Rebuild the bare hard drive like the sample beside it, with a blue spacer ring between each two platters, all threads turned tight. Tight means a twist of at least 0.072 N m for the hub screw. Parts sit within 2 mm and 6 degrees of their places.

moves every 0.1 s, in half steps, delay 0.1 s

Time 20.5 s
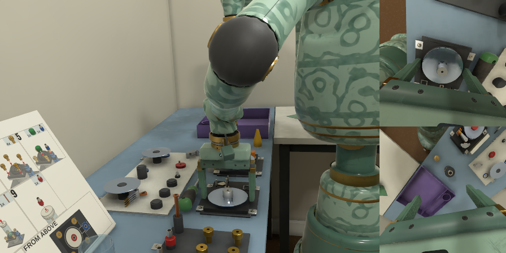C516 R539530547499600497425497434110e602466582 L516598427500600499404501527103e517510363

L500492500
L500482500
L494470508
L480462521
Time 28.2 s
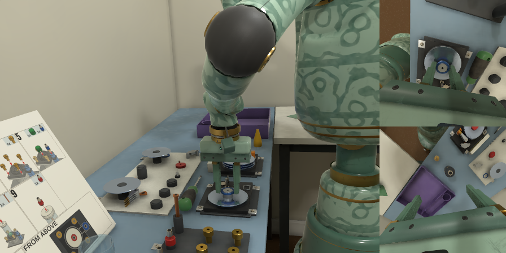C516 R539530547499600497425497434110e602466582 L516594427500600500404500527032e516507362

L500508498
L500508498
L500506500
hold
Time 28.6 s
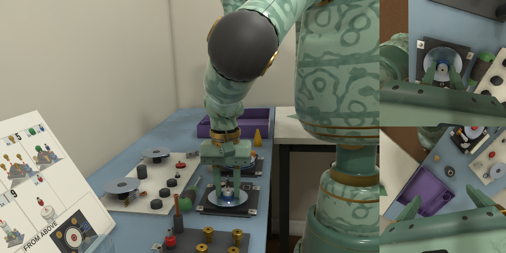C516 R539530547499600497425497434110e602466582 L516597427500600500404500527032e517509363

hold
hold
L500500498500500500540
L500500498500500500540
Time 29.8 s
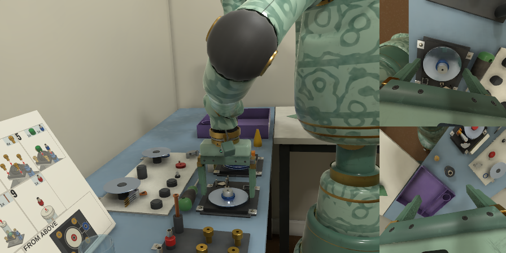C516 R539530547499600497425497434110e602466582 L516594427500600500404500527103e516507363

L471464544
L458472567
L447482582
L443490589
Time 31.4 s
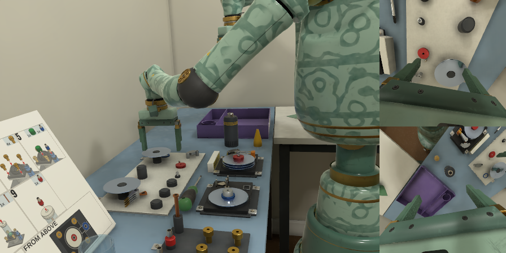C516 R539530547499600497425497434110e602466582 L471588496500600499404501526103e503531430

L476500530
L489500513
hold
hold
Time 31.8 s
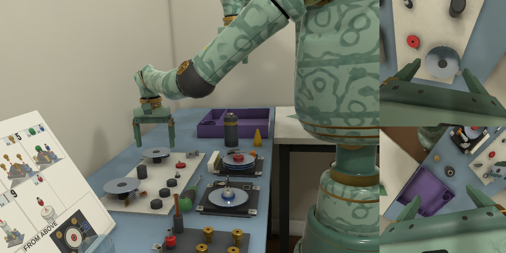C516 R539530547499600497425497434110e602466582 L466588503500600499403500526103e502527441

hold
L500506500
L500512500
L502518500
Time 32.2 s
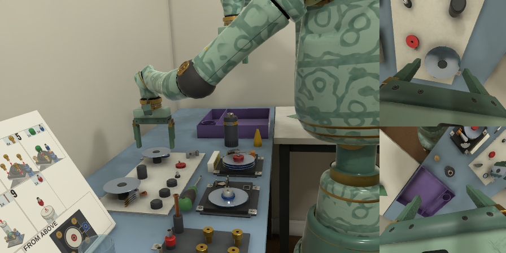C516 R539530547499600497425497434110e602466582 L466589503500600499403500526103e503527441

L501522498
L500520500
L500512500
L500506500
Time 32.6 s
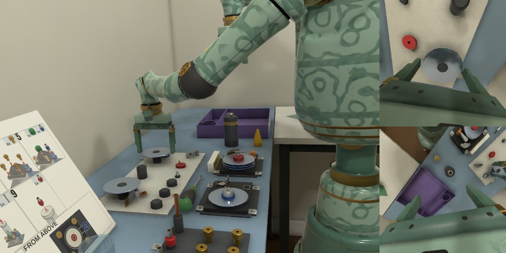C516 R539530547499600497425497434110e602466582 L466593503499600499403500526103e504528442

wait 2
L502498500
hold
L500498500500500500482
hold
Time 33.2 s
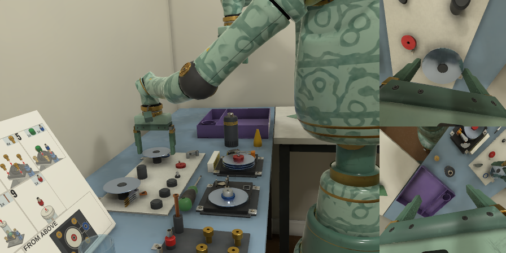C516 R539530547499600497425497434110e602466582 L466594503499600499403500526103e504528442

hold
L502500500
L502498500
L501488498
L503478495
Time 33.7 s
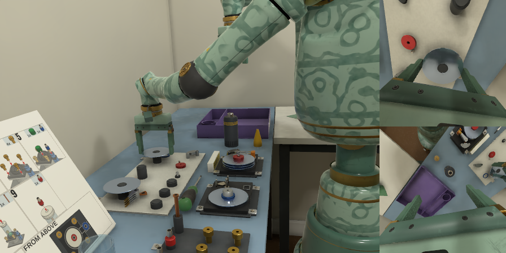C516 R539530547499600497425497434110e602466582 L466594503499600499403500526094e504528442

L512476481
L526478461
L541486439
L552492422
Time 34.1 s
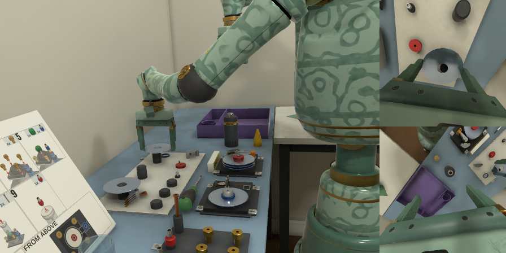C516 R539530547499600497425497434110e602466582 L470588497499600500403499526094e503531430

L554498416
L556500413e518512401
L558500413
L558500413
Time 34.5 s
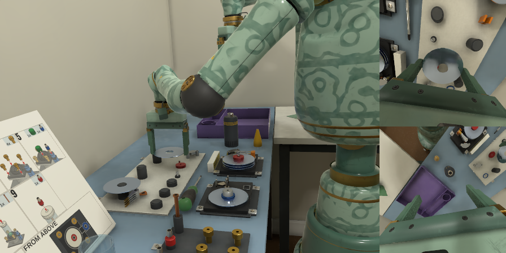C516 R539530547499600497425497434110e602466582 L482588479499600500403499526094e507534408

L558500413
L558502413
L558502413
L556500415e525466412
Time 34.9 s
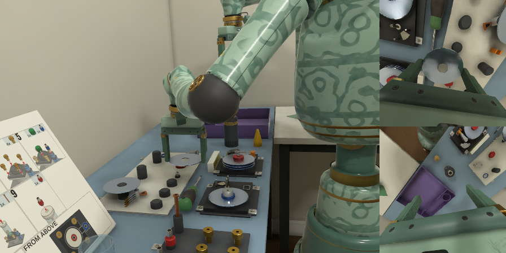C516 R539530547499600497425497434110e602466582 L494588460499600500403499526094e510528388

L558500413
L558500413
L556500415
L553504418
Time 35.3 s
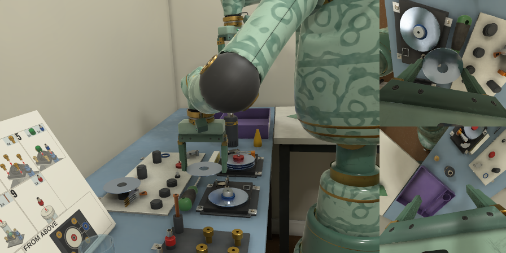C516 R539530547499600497425497434110e602466582 L507588442499600500403499526094e515516370

L547510428
L538516444
L523522468
L509522486
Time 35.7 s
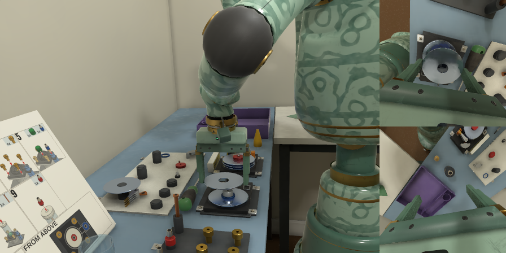C516 R539530547499600497425497434110e602466582 L515590429500600500404500526094e516506363

L501514496
hold
hold
hold
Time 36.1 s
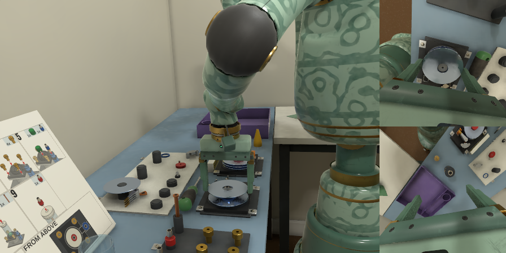C516 R539530547499600497425497434110e602466582 L516593427500600499404500526094e517507362

hold
hold
L500498502
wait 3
L500500500
L500504500
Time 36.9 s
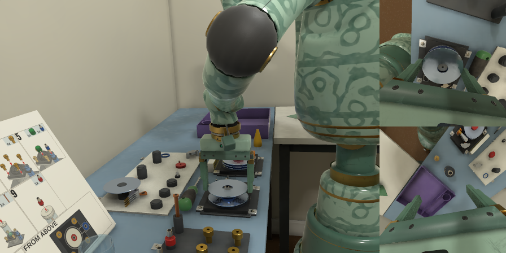C516 R539530547499600497425497434110e602465582 L516593427500600499404500526094e517507362

L500508500
L500510500
L500510500
L502508500
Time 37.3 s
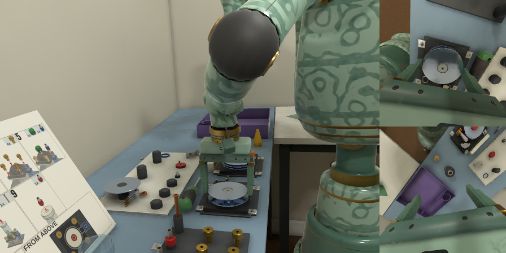C516 R539530547499600497425497434110e602465582 L516595427500600499404500526094e518509362

L502508500
L500508500
L500506500
hold
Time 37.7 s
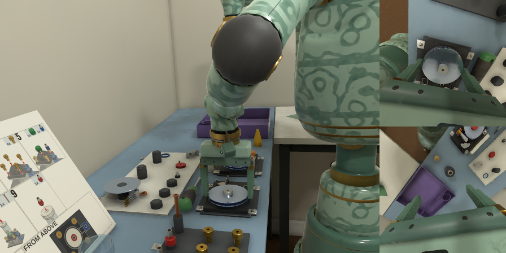C516 R539530547499600497425497434110e602465582 L516597427500600499404500526094e519510363

hold
L500500500500502500510
L500500500500502500509
hold
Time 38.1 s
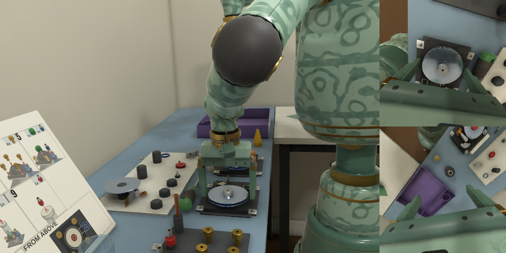C516 R539530547499600497425497434110e602465582 L516597427500600499404500527104e519510363

hold
L502498500
L500488500
L497476503
L488466521
L479462544e494526518
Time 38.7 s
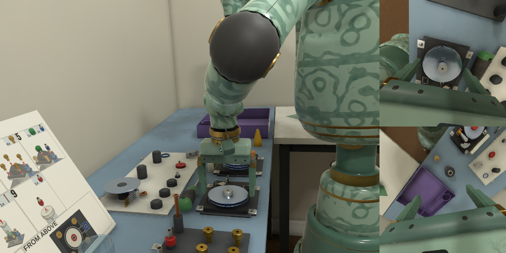C516 R539530547499600497425497434110e602465582 L516594428500600499404500527103e517509363

L469470569
L460482585500498500500
L454490593
L454494593
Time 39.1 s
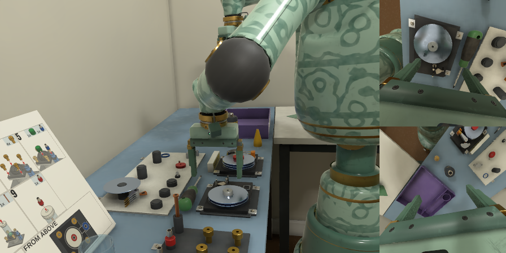C516 R539530547499600497425497434110e602466582 L508588444500600499403500526103e515523375

L454498595
L454500595e483548596
L454498595e486538598
L452498593e484528598
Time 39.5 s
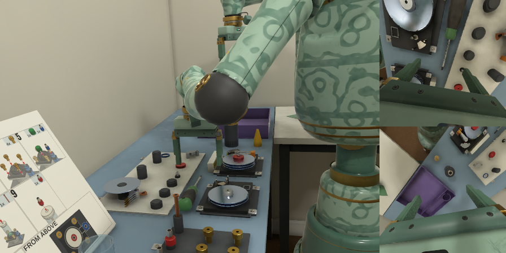C516 R539530547499600497425497434110e602466582 L499588462500600499403500526103e511532391

L454500593e484518598
L454500593e486510600
L452498593e491502603
L454500593
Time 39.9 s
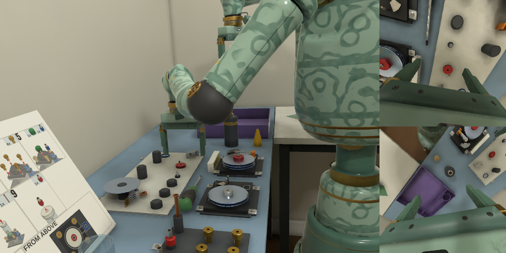C516 R539530547499600497425497434110e602466582 L489588482500600499404500526103e508536414

L454500595
L453500591
L454500587
L460500577
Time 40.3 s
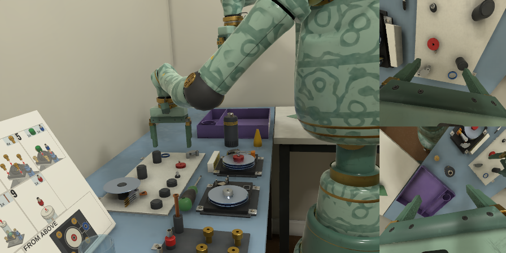C516 R539530547499600497425497434110e602466582 L477588505500600499404501526103e506530443

L471500554
L482502531
L491502512
hold
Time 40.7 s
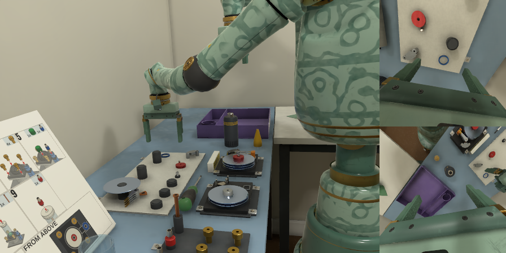C516 R539530547499600497425497434110e602466582 L472588516500600499403500526103e506525453

hold
hold
hold
hold
hold
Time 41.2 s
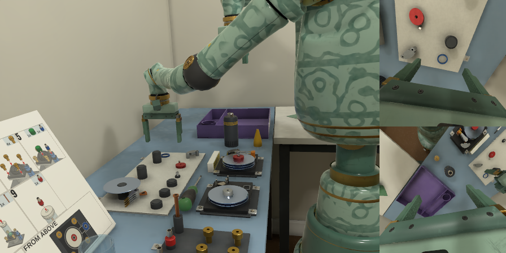C516 R539530547499600497425497434110e602466582 L472588516499600499403500526103e506525453

L501502498
hold
L500500500
hold
L500498500500500500460
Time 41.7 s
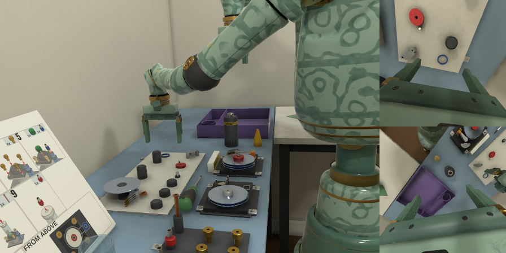C516 R539530547499600497425497434110e602466582 L472588516499600499403500526103e506525453

L502504500500500500460
L502514500500500500460
L502528500500500500476
L500538500
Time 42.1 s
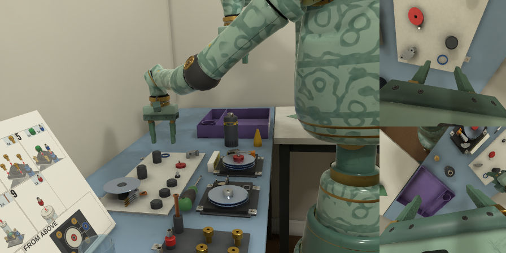C516 R539530547499600497425497434110e602466582 L472590516499600499403500526058e507525454

L500542500
L500540502
L500530500
L502518500
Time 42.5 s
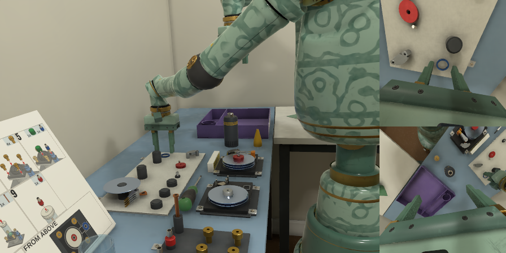C516 R539530547499600497425497434110e602466582 L472600516500600499403500526043e509524458

hold
hold
L500500498500500500479
hold
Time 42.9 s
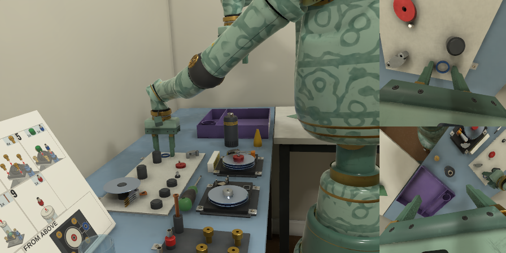C516 R539530547499600497425497434110e602466582 L472601516499600499403500526043e510524458

hold
hold
hold
L502488500
L503472495
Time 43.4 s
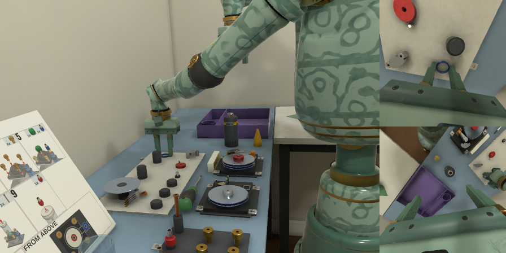C516 R539530547499600497425497434110e602466582 L472601516499600499403500526032e509525458

L511458477
L525452455
L537460428
L545470410
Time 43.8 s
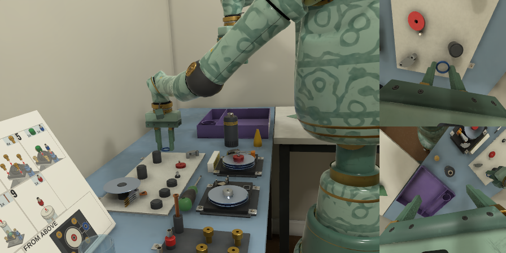C516 R539530547499600497425497434110e602466582 L475592509499600500403499526032e507532441

L549480402
L551488400
L551496402
L551498400
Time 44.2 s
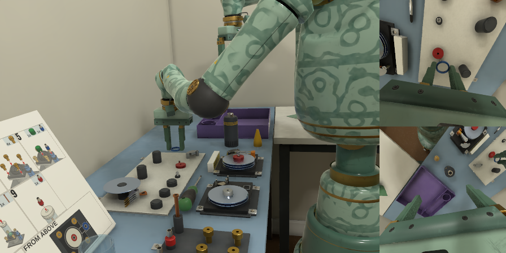C516 R539530547499600497425497434110e602466582 L486588489499600500403499526032e509537417

L551500400
L551500400
L551500400
L549500402
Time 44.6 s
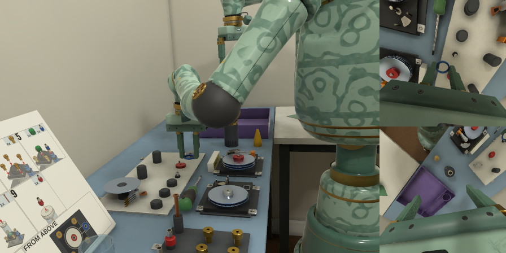C516 R539530547499600497425497434110e602466582 L495588470499600500403499526032e511535399

L551500400
L551502400
L551502400
L547502403e517422416
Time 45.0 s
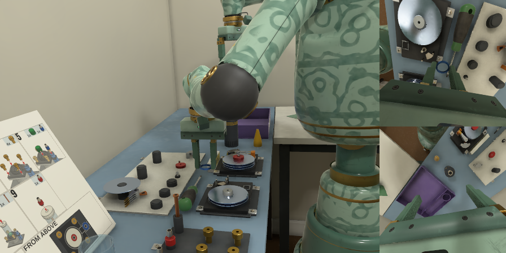C516 R539530547499600497425497434110e602466582 L507588446499600500403499526032e515520372

L542504414
L535510430
L523516456
L510520481500502500500
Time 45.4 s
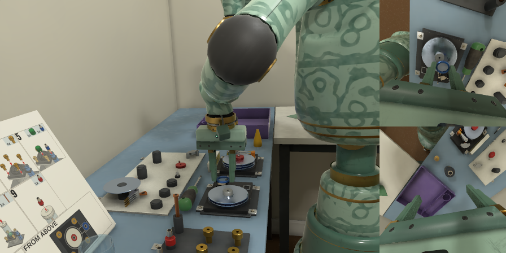C516 R539530547499600497425497434110e602466582 L516589429500600500404500526032e517507362

L503514493
hold
hold
hold
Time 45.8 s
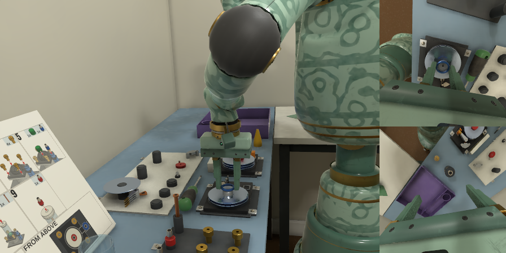C516 R539530547499600497425497434110e602466582 L517592427500600500404500527032e518507361

L500500500
L500504500
L500506500500498500500
L500508500
L500508500
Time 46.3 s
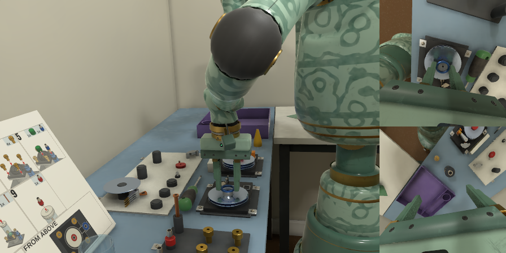C516 R539530547499600497425497434110e602466582 L516593427500600500404500526032e518508361

L500508500
L500508500
L500508500
hold
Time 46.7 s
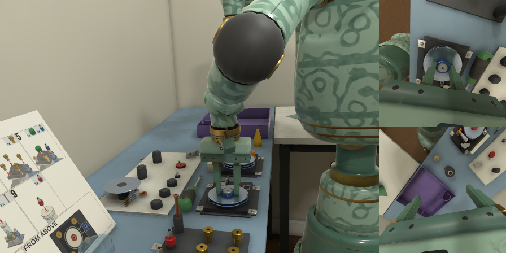C516 R539530547499600497425497434110e602466582 L516595427500600500404500526032e519510362

hold
L500500500
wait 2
L502500500500500500540
L502500500500500500540
L500500500500500500540
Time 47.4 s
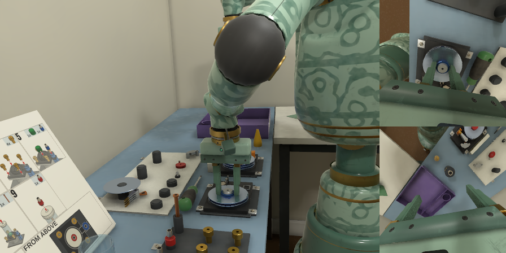C516 R539530547499600497425497434110e602466582 L516595427500600500404500526049e519510362

L500498500500500500539
hold
hold
L500494500
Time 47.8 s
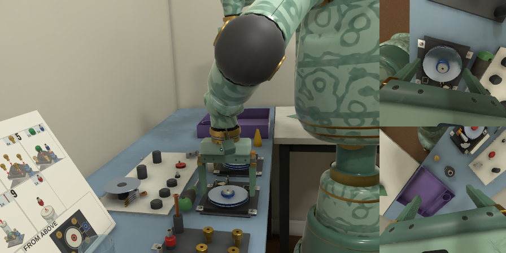C516 R539530547499600497425497434110e602466582 L516595427500600500404500526103e519510362

L500482500
L484472504
L461468509
L434472515
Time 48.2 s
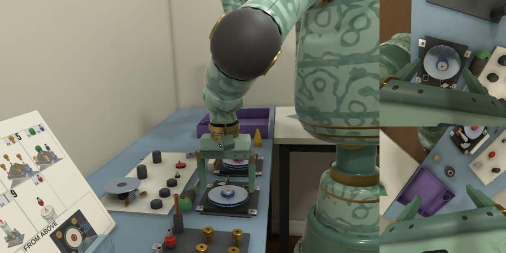C516 R539530547499600497425497434110e602466582 L515592428500600500404500526103e517507362

L412482520
L399492524
L395496524
L395498524e487544540
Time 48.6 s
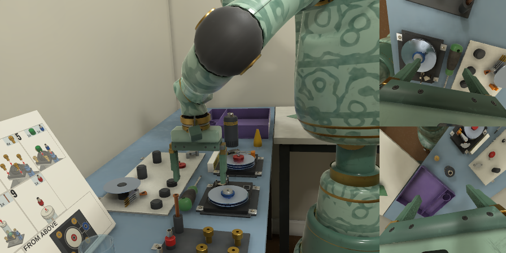C516 R539530547499600497425497434110e602466582 L497588432500600499404500526103e512508366

L397500524e486546546
L395500524e480542554
L395498524e475536561
L399500523
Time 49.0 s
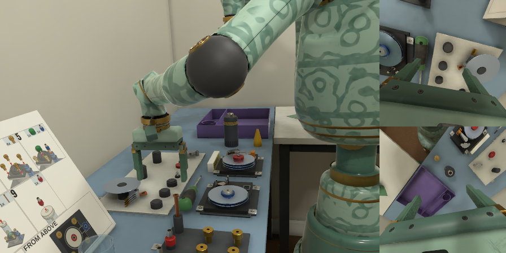C516 R539530547499600497425497434110e602466582 L471588438501600499404501526103e507519379

L406500522
L424500518
L449500510499500502500
L474500504
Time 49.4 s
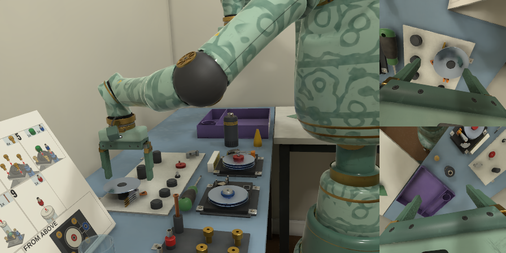C516 R539530547499600497425497434110e602466582 L453588442501600499404501526103e502522392

L490500500
hold
hold
L502500500
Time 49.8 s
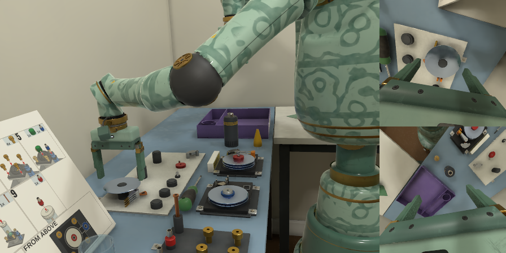C516 R539530547499600497425497434110e602466582 L450588442500600499404500526103e502522393

L502506500
L501514498
L501522498
L500524500
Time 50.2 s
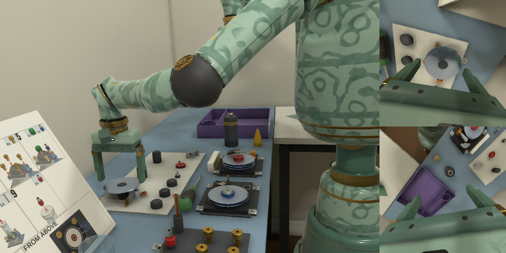C516 R539530547499600497425497434110e602466582 L451590442500600499403500526103e502523393

L500518500
hold
hold
hold
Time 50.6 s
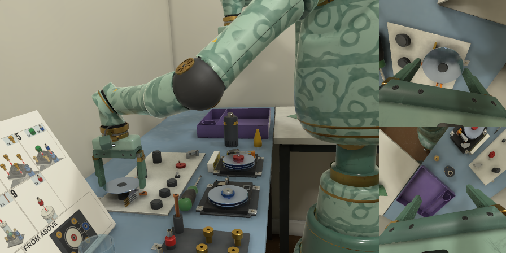C516 R539530547499600497425497434110e602466582 L451593442500600499404500526103e503524394

hold
L501500498500500500482
hold
L500498500
hold
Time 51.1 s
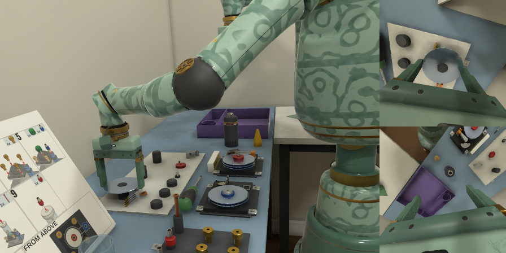C516 R539530547499600497425497434110e602466582 L451593442500600499404500526094e503524394

hold
L502490500
L506478499
L521474495
L543478490
